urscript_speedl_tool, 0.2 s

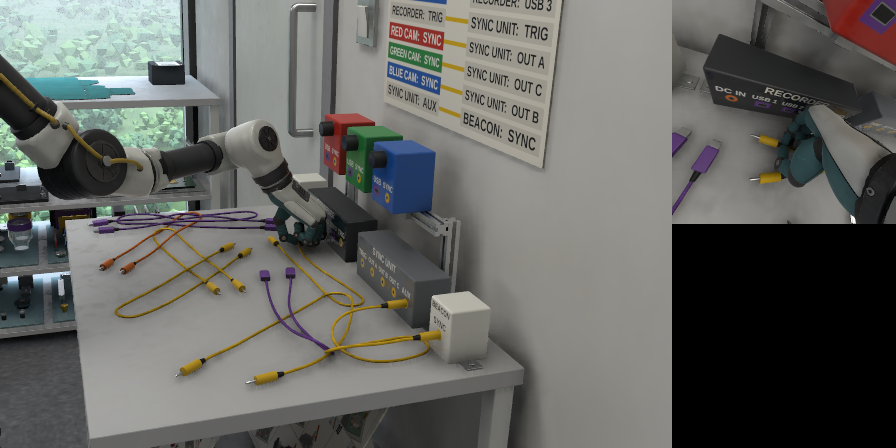R -52 497 1358, -13 98 16, 99 14 -2, 0, tips 18 38 106, 19 52 107, 7 44 69, -10 40 61, -21 40 55. Base. Camera 494, 1 31 95, 100 -3 0

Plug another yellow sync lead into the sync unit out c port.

speedl(in_tool([0.009, -0.003, -0.035, 0.00, 0.00, 0.00]), a=5)
rq_move(255)
set_thumb([0.000, 0.000, 0.000])
set_index([0.000, 0.000, 0.000])
set_middle([0.000, 0.000, -0.006])
set_ring([0.000, 0.000, -0.014])
set_little([-0.002, -0.001, -0.008])
set_base([0.000, 0.000, 0.00])
